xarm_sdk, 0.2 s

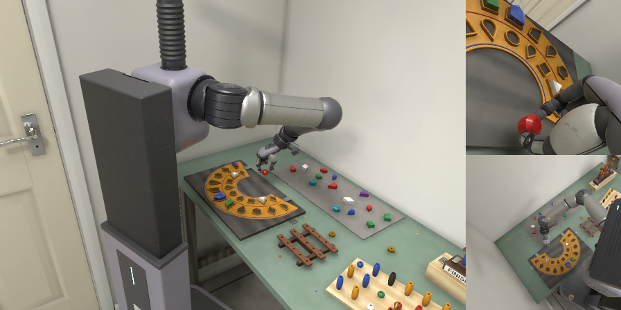R 407 -72 823, 1 0 -100, -59 81 -1, 9, tips 13 24 104, 13 54 105, 5 37 53, -8 35 48. Base. Camera -570 -684 1527, 69 54 -49, 62 -78 1
arm.set_servo_cartesian([407.3, -72.1, 823.5, -179.6, 0.4, -143.9])
arm.set_gripper_position(96)
arm.move_thumb(12.7, 23.8, 104.2)
arm.move_index(12.7, 53.8, 105.0)
arm.move_middle(5.5, 37.2, 53.3)
arm.move_ring(-8.5, 35.4, 47.8)
base.move(0.0, 0.0, 0.0)

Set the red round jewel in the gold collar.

arm.set_servo_cartesian([315.1, -46.4, 821.4, -179.7, 0.4, -114.5])
arm.set_gripper_position(0)
arm.move_thumb(13.6, 35.6, 101.4)
arm.move_index(14.5, 42.4, 101.6)
arm.move_middle(5.4, 37.6, 52.7)
arm.move_ring(-8.4, 35.3, 47.8)
base.move(-0.1, 0.1, 0.0)
